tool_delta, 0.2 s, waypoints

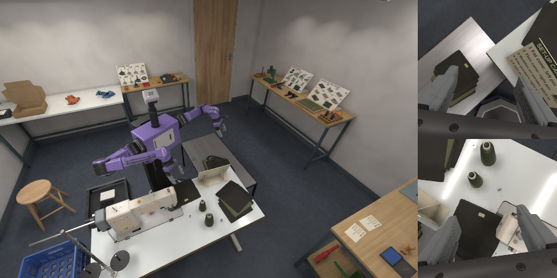R -195 985 742, 38 91 -20, -46 0 -89, 80. L 129 986 1215, 39 91 -18, -41 0 -91, 80. Base. Camera 1359, 1 66 75, 100 -1 0

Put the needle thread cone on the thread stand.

R507501517500500501500 L500500499 B500500500
